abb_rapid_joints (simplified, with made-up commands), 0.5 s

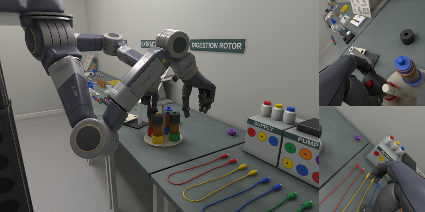R joints 71 44 -43 106 50 -97 -11, 451 -381 1032, 0 0 -100, 99 15 0, 57, tips 15 10 124, 24 83 125, 6 83 125, -10 40 66, -21 39 60. L joints -12 85 -110 59 75 -101 146, 498 -7 919, 0 0 -100, -29 -96 0, 44, tips 16 -18 124, 23 -76 125, 5 -77 125, -10 -40 62, -21 -40 55. Torso joints 629. Base. Camera 27 -891 1245, 48 83 -29, 87 -50 -1
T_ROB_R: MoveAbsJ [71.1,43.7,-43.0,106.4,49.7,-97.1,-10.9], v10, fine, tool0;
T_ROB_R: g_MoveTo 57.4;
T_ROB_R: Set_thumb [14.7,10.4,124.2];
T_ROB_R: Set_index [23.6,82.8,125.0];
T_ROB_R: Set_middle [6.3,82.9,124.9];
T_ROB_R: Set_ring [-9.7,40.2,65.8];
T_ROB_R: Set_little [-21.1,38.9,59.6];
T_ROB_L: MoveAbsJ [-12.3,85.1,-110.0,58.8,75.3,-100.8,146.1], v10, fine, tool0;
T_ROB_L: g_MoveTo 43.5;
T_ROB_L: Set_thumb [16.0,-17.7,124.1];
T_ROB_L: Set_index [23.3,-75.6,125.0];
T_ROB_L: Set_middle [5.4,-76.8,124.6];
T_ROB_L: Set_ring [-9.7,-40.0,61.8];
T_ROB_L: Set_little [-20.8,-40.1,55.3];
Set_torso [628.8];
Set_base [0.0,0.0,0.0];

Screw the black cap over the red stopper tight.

T_ROB_R: MoveAbsJ [70.9,43.5,-43.1,106.2,49.4,-96.8,-11.1], v10, fine, tool0;
T_ROB_R: g_MoveTo 57.1;
T_ROB_R: Set_thumb [14.4,10.6,124.4];
T_ROB_R: Set_index [24.3,83.1,125.0];
T_ROB_R: Set_middle [6.1,83.2,125.1];
T_ROB_R: Set_ring [-9.8,40.2,65.6];
T_ROB_R: Set_little [-20.9,38.8,59.7];
T_ROB_L: MoveAbsJ [3.9,92.8,-120.5,89.6,53.8,-68.9,113.2], v300, fine, tool0;
T_ROB_L: g_MoveTo 29.5;
T_ROB_L: Set_thumb [15.5,-32.9,121.6];
T_ROB_L: Set_index [23.0,-67.8,124.5];
T_ROB_L: Set_middle [6.0,-69.2,123.3];
T_ROB_L: Set_ring [-9.6,-40.5,57.5];
T_ROB_L: Set_little [-21.2,-41.1,51.4];
Set_torso [630.4];
Set_base [0.1,0.1,0.0];
